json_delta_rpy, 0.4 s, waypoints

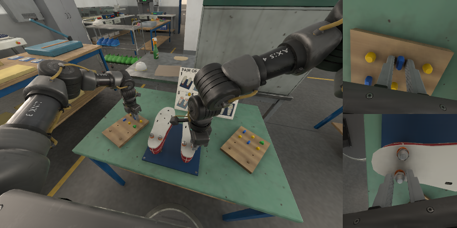R 390 -38 171, 0 0 -100, 97 24 0, 24. L 616 340 31, 0 0 -100, -44 -90 0, 21. Base. Camera 130 13 594, 70 12 -71, 16 -99 0

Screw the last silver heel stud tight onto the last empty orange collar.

{"right": {"position": {"x": 0.2, "y": 0.1, "z": -0.2}, "rotation": {"roll": -0.1, "pitch": 0.0, "yaw": 57.7}}, "left": {"position": {"x": 0.1, "y": 0.0, "z": 0.1}}}
